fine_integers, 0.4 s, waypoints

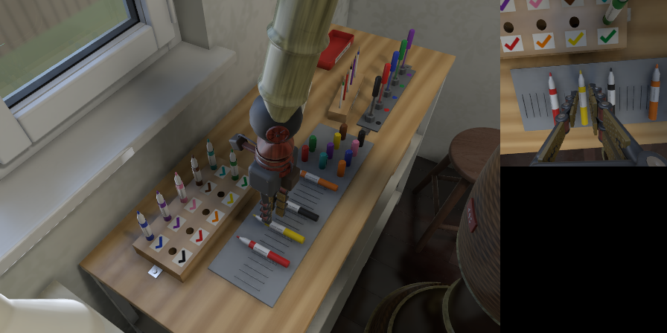R 568 12 59, 5 -3 -100, -37 -93 1, 19. Camera 463 476 755, 19 -63 -76, -97 -23 -6
56825,1191,5939,30601,-5949,906,1939

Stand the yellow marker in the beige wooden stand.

56787,1549,5569,30953,-5466,-98,1938
